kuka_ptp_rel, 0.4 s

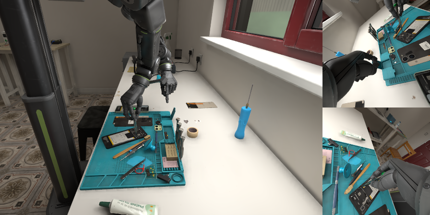R joints 59 45 -123 99 -109 75 33, 254 -296 852, 3 -2 -100, -82 -57 -2, 3, tips 12 31 104, 20 45 106, 5 47 105, -8 34 52, -18 34 47. L joints 58 -2 -120 53 113 -18 -45, 421 -119 842, -6 0 -100, -13 99 1, 0, tips 28 -65 79, 24 -89 104, 5 -33 54, -8 -32 49, -18 -31 46. Torso joints 925. Base. Camera 189 -866 1180, 24 86 -45, 96 -26 2

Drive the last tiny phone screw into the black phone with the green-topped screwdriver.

R: PTP_REL {A1 -3.05, A2 4.14, A3 6.64, A4 -4.25, A5 11.87, A6 -4.75, A7 7.85}
R: GRIP(0.0)
